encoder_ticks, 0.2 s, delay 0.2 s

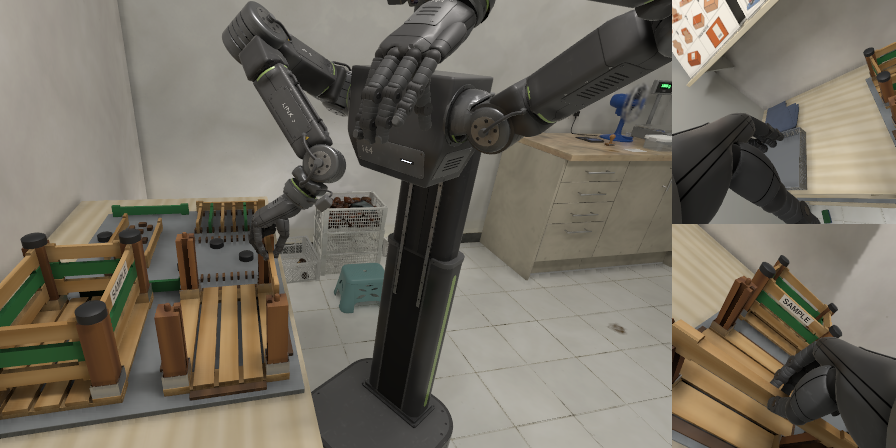R joints 116 -1 -130 114 76 -75 150, 440 -12 196, 3 0 -100, 82 -58 2, 4, tips 13 29 104, 20 45 105, 5 47 105, -9 36 47, -18 35 43. L joints -13 127 34 108 107 -63 39, 491 289 499, 0 0 -100, -100 0 0, 81, tips 13 10 103, 18 -89 104, 3 -90 105, -11 -90 102, -24 -88 86. Torso joints 836. Base. Camera 813 531 570, -64 -64 -42, -72 69 7
3367,2034,573,3342,2913,1193,3754,4,13,29,104,20,45,105,5,47,105,-9,36,47,-18,35,43,1901,3497,2430,3274,3268,1333,2494,81,13,10,103,18,-89,104,3,-90,105,-11,-90,102,-24,-88,86,836,0,0,2048

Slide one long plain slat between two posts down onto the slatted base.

3319,2028,557,3324,2872,1188,3771,0,15,42,100,18,38,102,5,43,102,-9,36,47,-18,35,43,1900,3497,2430,3274,3267,1334,2494,81,13,10,103,18,-89,104,3,-90,105,-11,-90,102,-24,-88,86,836,0,0,2048
